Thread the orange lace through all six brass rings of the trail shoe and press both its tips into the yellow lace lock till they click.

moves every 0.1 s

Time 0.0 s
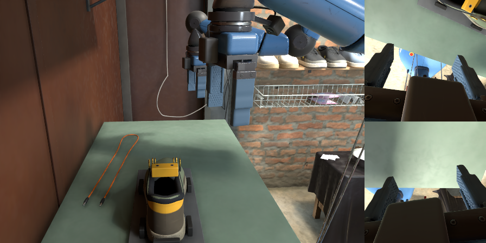C519 R511565505500600500473500596094e587519486 L518540371500600500473500596094e594506373

R500500500500500500460 L500500500500500500460
R498500497500504500460 L505500498500501504460
R495500493499510500460 L512500495500502510460
R491499487498519500500 L522500490502503515500
R486499481497527500460 L531500486504504518460
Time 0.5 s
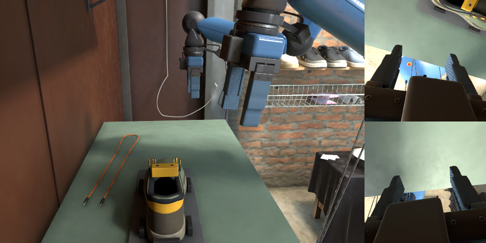C519 R507565501500600498494502600067e585518486 L525540368483599502477494597063e604513372

R483499476497534499460 L540501482505505520460
R480500472497539499460 L547502480506507521460
R478500471496541499473 L546501480507507517471
R478500471496542499500 L540500483507506513500
R477501472496543498500 L529500488506504507500
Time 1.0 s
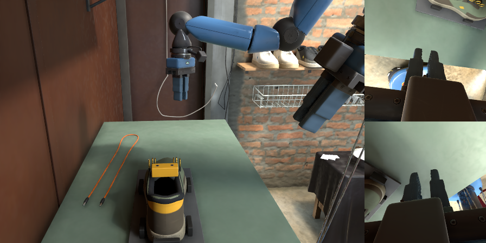C519 R496566486499600492564507577018e577514483 L548540359454587516492478597012e640525371

R477501472496543497500 L520501492505502501500
R477501471495542496500 L511501495503501499500
R477501471495542495500 L504501498501501499500
R479500474496539495500
R482499476496534496500 L500500500
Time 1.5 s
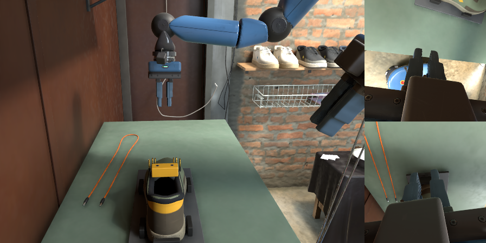C519 R484566470499599485599502510018e566507479 L552540357455587520494474596012e645525372

R487499482497527498500
R491499487498519498500
R495500493499511499500
hold
hold
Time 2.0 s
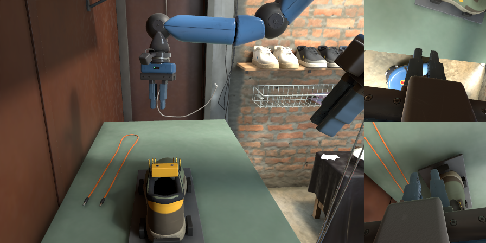C519 R481566465498599483599500485018e562504477 L552540357455587520494474596012e645525372

hold
B501499499
B505496496
B511489491
B518482486
B524476481
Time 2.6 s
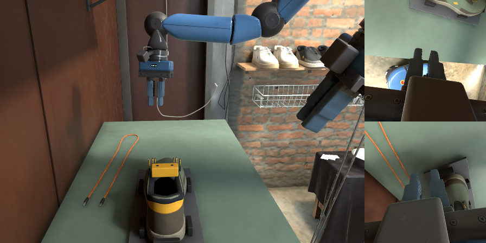C519 R477565472496599484599501483018e558504482 L546540362455587522496474596012e638525375

B528473478
B529472477
B528473478
B524477480
B518482485
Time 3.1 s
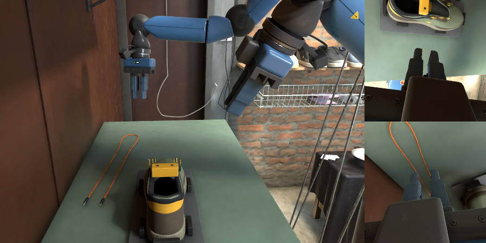C519 R461567498496599483597500475018e544504500 L520541383458587525504474597012e615525387

B511489490
hold
hold
hold
hold
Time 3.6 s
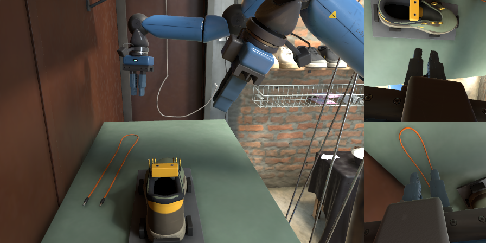C519 R460566503495599484596500473018e542504504 L517540387458587526506474596012e611525389

hold
hold
hold
hold
hold
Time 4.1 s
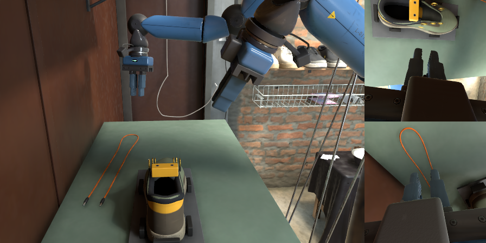C519 R460567503495599484596500473018e542504504 L516540387458587526506474596012e611525389

hold
R501501500 L501502499
R500507500e500507500 L500507500e500507500
R500515501e500516500 L499514501e499516500
R500521500e500521500 L499520501e500521500
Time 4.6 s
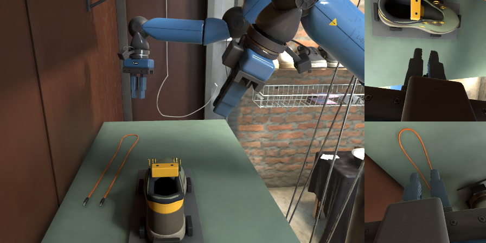C519 R460570503495599484596500473018e542507504 L517544387458587526506474596012e611528389

R499525500e499520500 L500525500e502521501
R500525500e499520500 L501525500e502521501
R501522500e500521500 L501523500e501521500
R501520500e500521500 L500520500e500521500
R500519500e500520500 L500519500e499520500
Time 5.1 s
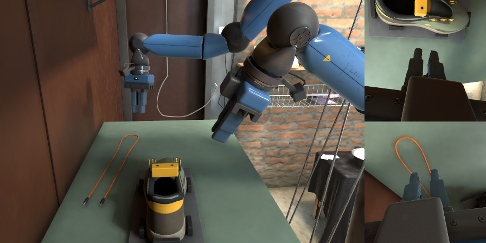C519 R460583503495599484596500473018e542519504 L517557387458587526506474596012e612540390

R500519500e500520500 L500518500e500520500
R500519500e500520500 L500519500e500520500
R500519500e500520500 L500519500e500520500
R500520500e500520500 L501520500e500520500
R500519500e500520500 L501519500e500520500
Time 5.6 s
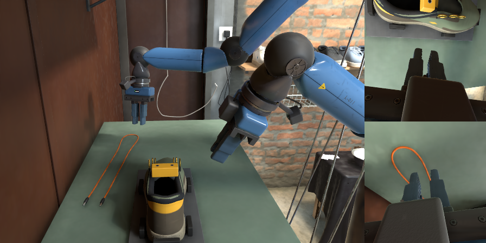C519 R460594503495599484596500473018e542530504 L517568387458587526506474596012e612551390

R500514500e500521500 L500514500e497520499
R500507500e501515500 L500507500e497514499
hold
hold
hold
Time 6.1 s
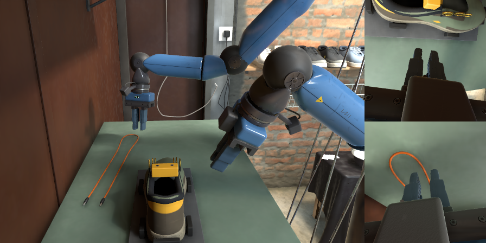C519 R460598503495599484596500473018e542536504 L517572387458587526506474596012e611557389

hold
R500500499
R498502494500499500500
R497503489500498500500
R496507484500497500500
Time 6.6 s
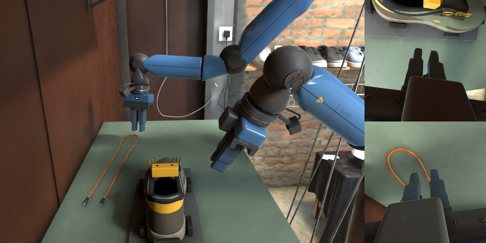C519 R459599500496599484597500475018e541535503 L517572387458587526506474596012e611557389

R495511482500496500500
R495514485500496500500
R497515491500496500500
R499513496
R500510499
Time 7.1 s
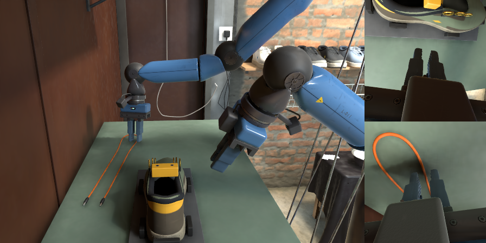C519 R457606494497599483598500481018e537532500 L517572387458587526506474596012e611557389

R501506500
hold
hold
R500501500500500500497
hold
hold
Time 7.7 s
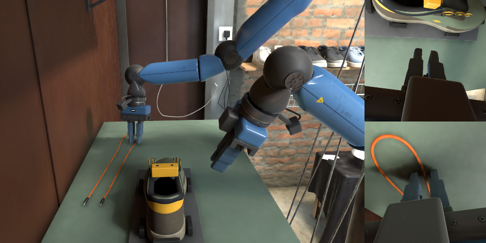C519 R457607494497599483598500481015e537532500 L517572387458587526506474596012e611557389

R500501500500500500497
hold
R500501500499500500497
hold
R500501500500500500497
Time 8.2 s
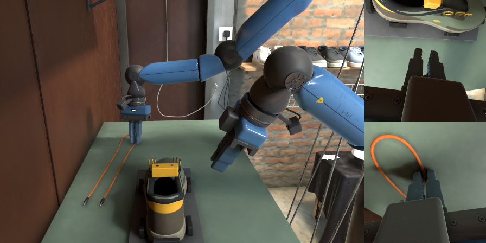C519 R457607494497598483598500481009e537532501 L517572387458587526506474596012e611557389

hold
R501501500500500500497
hold
hold
hold
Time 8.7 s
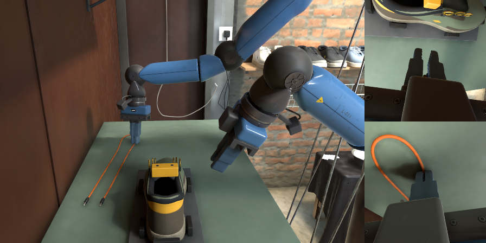C519 R457607494497598483598500481002e537532500 L517572387458587526506474596012e611557389

hold
R500501500500500500507
R503500501500501500490
R510498505500503500500
R519497510500505499500
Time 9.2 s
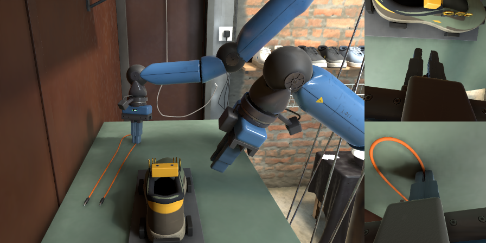C519 R459607495496599483598500479003e540534501 L517572387458587526506474596012e611557389

R528498514501508499500
R537499518501511500500
R545500522501513500500
R550500525501515499500
R552501526501515499500
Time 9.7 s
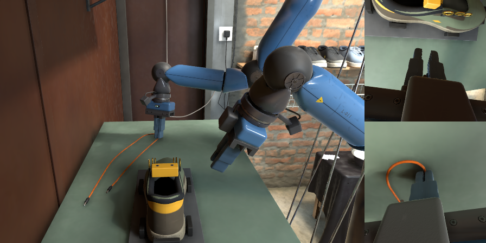C519 R480606506493599486591500459002e563549503 L517572387458587526506474596012e611557389

R552501528501515499500
R551500530501513499500
R549500532501509499500
R548501534
R547501536500501499500
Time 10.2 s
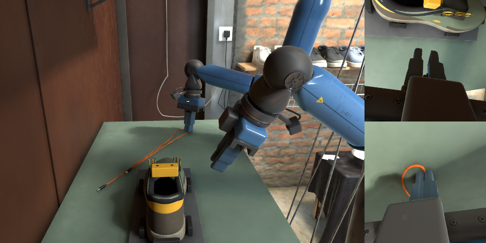C519 R507606523491599489581500442001e587556502 L517572387458587526506474596012e611557389

R545500538
R543500540
R541500540
R537500537
R530500532
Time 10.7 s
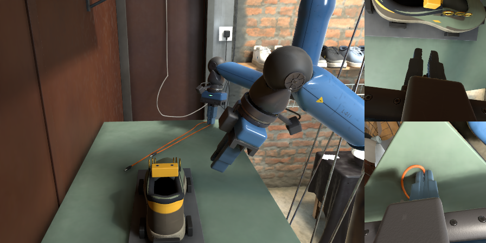C519 R528606542492599488581500442001e596557501 L517572387458587526506474596012e611557389

R523500526
R516500519
R509500512501500499517
R504500505
hold
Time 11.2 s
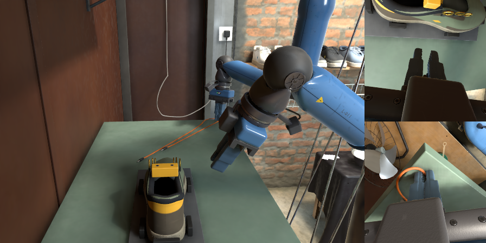C519 R537606553492599489581500442012e597557501 L517572387458587526506474596012e611557389

hold
hold
hold
R498491499
R495482494
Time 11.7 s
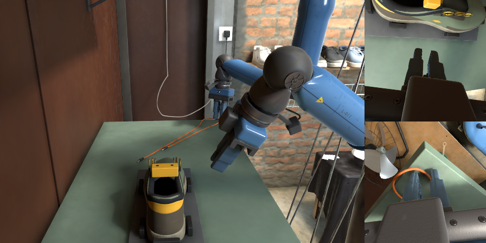C519 R537604552492599489581500442018e596557501 L517572387458587526506474596012e611557389

R485480481501499499500
R473484466502499498500
R465488456
R461490451501499499500
R459493448500499498500
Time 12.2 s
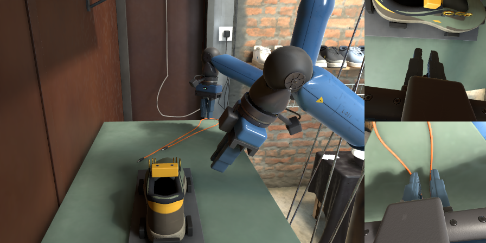C519 R521596531496600492582499443018e594557501 L517572387458587526506474596012e611557389

R458496448500499499500
R458497449500499499500
R459498448501500499500
R459499448501500499500
R458500448501499500500
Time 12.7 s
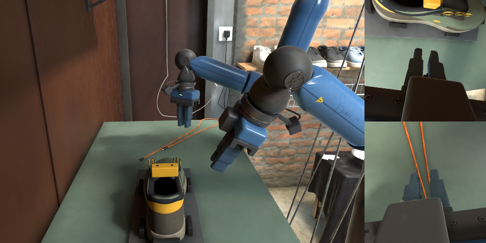C519 R501595505498600495583498444018e579554500 L517572387458587526506474596012e611557389

R458501448501499500500
R458503448501499500500
R458504449502499500500
R460505450502499499500
R463506454
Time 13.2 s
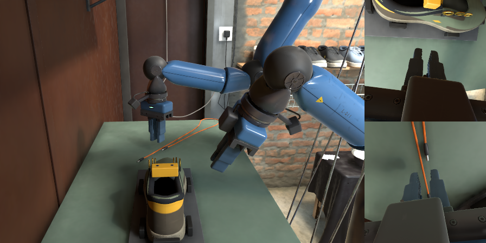C519 R477598474500600499584499445018e557546490 L517572387458587526506474596012e611557389

R468506460501500500500
R476505471
R484504481
R492502491
hold
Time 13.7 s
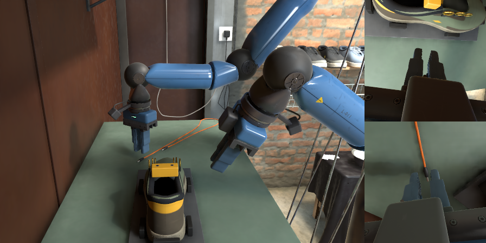C519 R468600462501600500584500445018e545536483 L517572387458587526506474596012e611557389

hold
hold
hold
hold
R502505502
R504510504501499500500
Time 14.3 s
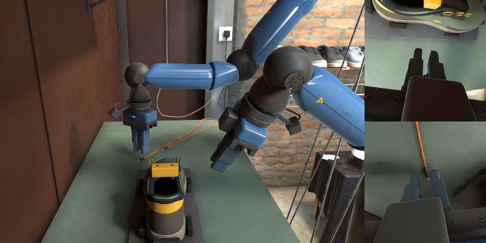C519 R468601462500600500584500445018e545537483 L517572387458587526506474596012e611557389

R504513505
R503514503
R502513502
R501510500
R500505500
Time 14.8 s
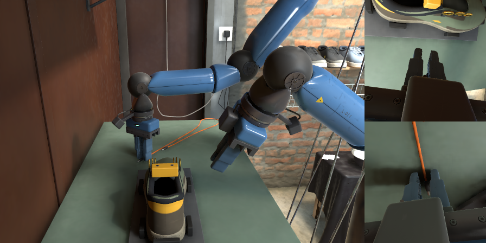C519 R469607464500600501584500446018e546537483 L517572387458587526506474596012e611557389

hold
R500501500500500500482
hold
hold
hold
hold
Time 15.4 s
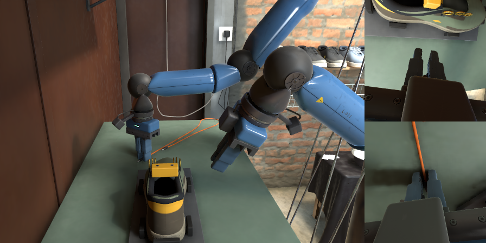C519 R469608464500600501584500446007e545537483 L517572387458587526506474596012e611557389

hold
hold
hold
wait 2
R501491498 L499500501
R502481495499498500500 L498501502
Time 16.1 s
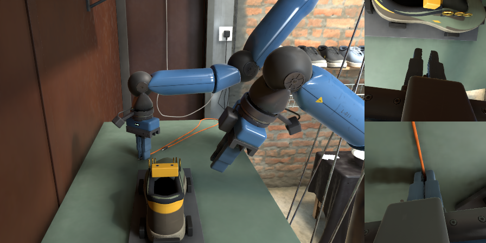C519 R469605463500600500584500446006e546538483 L517572387458587526506474596012e611557389

R504474490497488502500 L497501504499499501500
R506473487495477504500 L497502506499498501500
R507476484493467506500 L496503507499498501500
R508481482491461507500 L494503509499498502500
R508484482492458508500 L493504510499497502500
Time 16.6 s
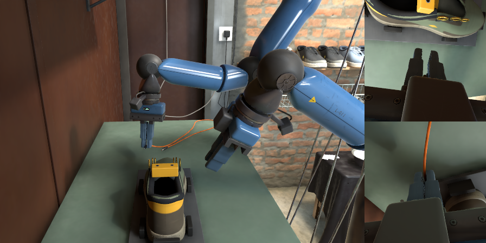C519 R473592455493599486600506498006e553542484 L514574391455586523503476597012e611557390

R508484481492458510500 L493504511499497502500
R508485480492459512500 L493504511498497502500
R509486480493459514500 L492505512498497502500
R509488479494460516500 L492505513498497502500
R510490479495461518500 L492504512499497502500
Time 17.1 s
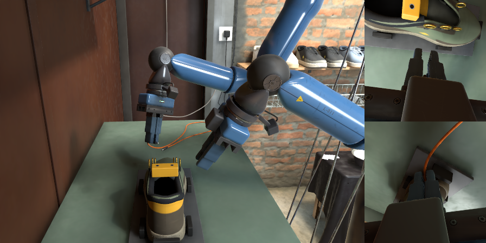C519 R478585444487593466568534565006e560547486 L509576397451585517498480598012e612557391

R511491479496461520500 L492504511499497502500
R513492478496462522500 L493505511498497502500
R513493477496463523500 L493504511498498502500
R512494476496463523500 L494503510499498502500
R509495474496464522500 L495503508499498502500
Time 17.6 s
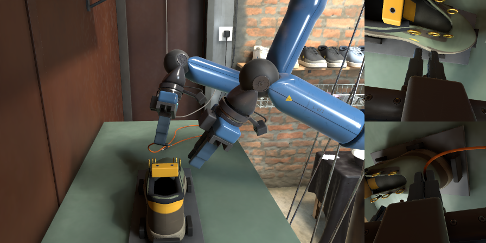C519 R485581431481582447491553585006e569551487 L505579403447584512494482598012e611557391

R506495472496470520500 L496503506
R501496469494494510500 L497502504500499501500
R498497468492517499500 L498500502
R498498474493521496500 L499500501
R498498482495516497500
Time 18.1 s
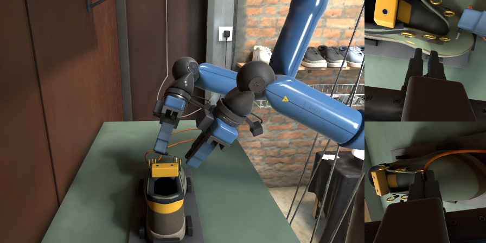C519 R485580416470574440490560579006e573552485 L504580405446583511493482598012e611557391

R498499491497508498500
hold
hold
hold
R501501499
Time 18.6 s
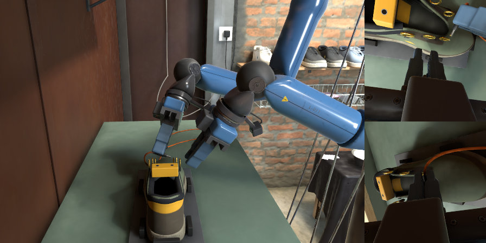C519 R484580415469574440494561579006e573552484 L504580405446583511493482598012e611557391

R501502498
R501502497
R501502497
R503502498 L501501502
R506502499 L501503504
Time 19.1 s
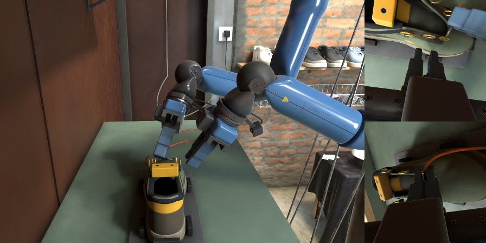C519 R486581413469574440494561579006e574552484 L504580405446583511493482598012e611557391

R507503498500498497500 L501505507
R506504498500494492500 L501506509
R505504497500491488500 L499506509500499500500
R504504497501489486500 L497505510
R504503498501489486500 L494505511
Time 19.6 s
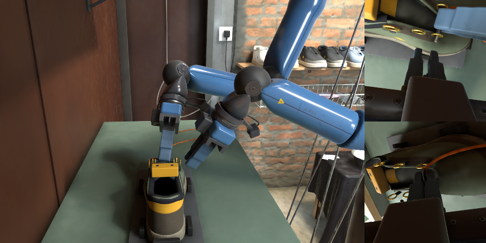C519 R489583412492578438494562578006e567549482 L503583410446584511492482598012e611557392

R504502498501490487500 L492504511
R503501499501493492500 L492503509
L493503505
L494502502
R500499500 L495502501
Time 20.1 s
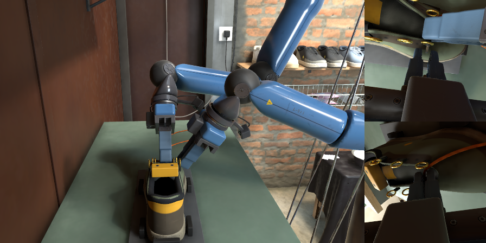C519 R490584412504579439494561579006e560546480 L499585413446583511492482598012e607556393

L497501500
hold
hold
L500500500500500500488
hold
hold
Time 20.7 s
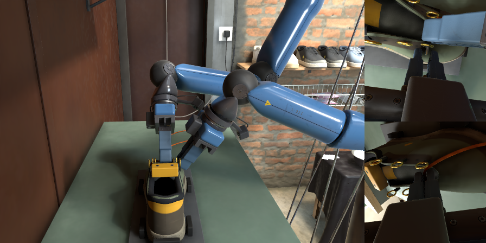C519 R490584412504579439494561579006e560545480 L498585413446584511492482598007e606556393

hold
hold
hold
R500500500500500500510
R500500500500500500507
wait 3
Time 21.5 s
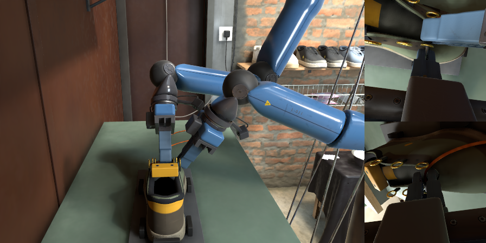C519 R489584412504579439494561579016e560545480 L498585413446584511492482598003e606556393

hold
R500497502 L503500500
R500492506 L506500500
R501490508 L510499501
R503491507 L513499502
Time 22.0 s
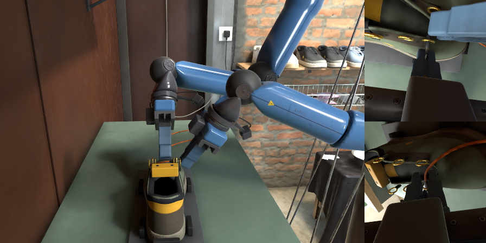C519 R489581414504579439494561579013e560546481 L501585413446584511492482598003e608557392

R507492506 L515498502
R513495504 L516498502
R518498502 L514497503
R520500500 L511497503
R517503499 L507498502
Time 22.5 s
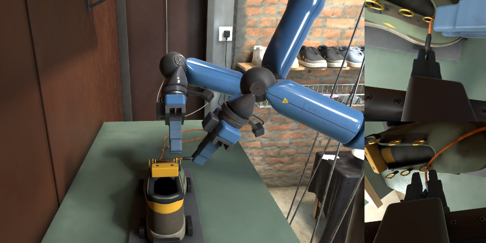C519 R497579416504579439494561579013e566549483 L508584415446583511492482598003e615557391

R511505497
R506506496
R502506495
R501506495
hold
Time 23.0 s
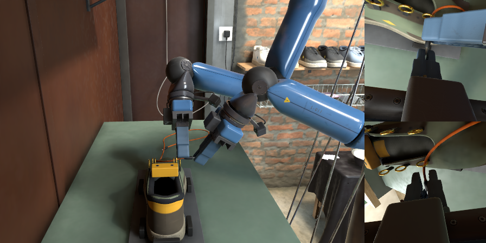C519 R500582414504579439494561579013e569550483 L509584415446584511492482598003e615557391

hold
R500500500500500500487
hold
hold
hold
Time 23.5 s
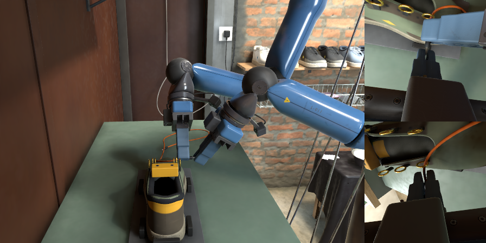C519 R500582413504579439494561579007e569550483 L509584415446584511492482598003e615557391

hold
hold
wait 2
L500499500499500500510
L500499500500500500509
L500499500500500500500
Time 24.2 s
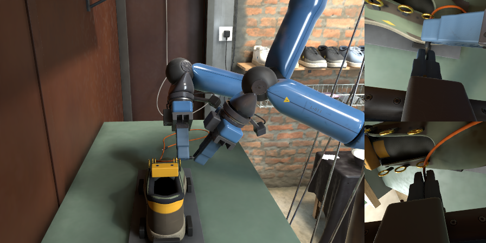C519 R500582413504579439494561579006e569550483 L509584415446584511492482598004e615557391

hold
hold
hold
L503499499501500500500
L507498498503500500500
R501499505499498502500 L508496496505500500500
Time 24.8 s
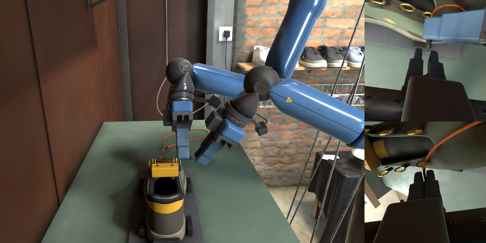C519 R500582413504579439494561579006e569550483 L510583415446583512492481598012e617557391

R503498514497493506500 L507493493506500500500
R506498527497487510500 L504491488505501499500
R508499539498482514500 L500489484505501497500
R510500549501479517500 L496487481505501497500
R513501557505480517500 L493485477504501497500
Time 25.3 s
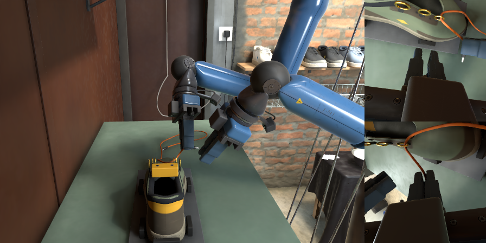C519 R503582430504578437461559571006e576553490 L512578407449583522493471595012e617557391

R515502561508481517500 L490483475504501497500
R516503562509482516500 L489483474504501496500
R517504562509482515500 L487484474504501496500
R517504562508483515500 L485486475504501496500
R517504563508483516500 L484488479504502496500
